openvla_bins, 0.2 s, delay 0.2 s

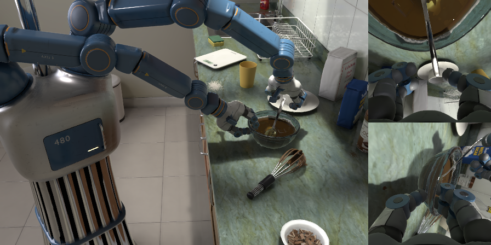R 213 12 1178, 81 45 38, 58 -72 -38, 10, tips 0 -16 116, 15 16 117, -15 15 117. L 349 -80 1227, 27 55 79, -81 -32 50, 39, tips 0 32 108, 15 -30 110, -15 -30 110. Camera 720, -3 -84 -54

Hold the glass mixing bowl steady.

128 128 128 128 128 128 50 128 123 127 128 133 128 128 133 128 119 105 127 128 128 128 133 128 128 128 128 128 128 128 128 128
